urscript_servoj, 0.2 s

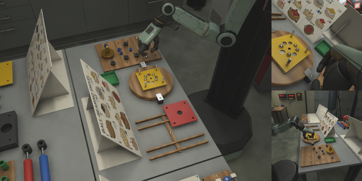R joints 61 2 116 26 -89 -38, 388 -336 83, 1 0 -100, 96 -27 1, 10, tips 22 35 129, 23 77 130, 8 52 90, -13 48 79. Torso joints 710. Base. Camera 1275 382 1071, -49 -45 -75, -67 75 -2
servoj([1.0561, 0.0303, 2.0227, 0.4453, -1.5602, -0.6697])
rq_move(232)
set_thumb([0.022, 0.035, 0.129])
set_index([0.023, 0.077, 0.130])
set_middle([0.008, 0.052, 0.090])
set_ring([-0.013, 0.048, 0.079])
set_torso([0.710])
set_base([0.000, 0.000, 0.0000])

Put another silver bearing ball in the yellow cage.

servoj([1.1602, 0.0836, 1.9095, 0.5162, -1.5869, -0.8350])
rq_move(231)
set_ring([-0.013, 0.048, 0.080])
set_base([0.000, 0.000, 0.0004])
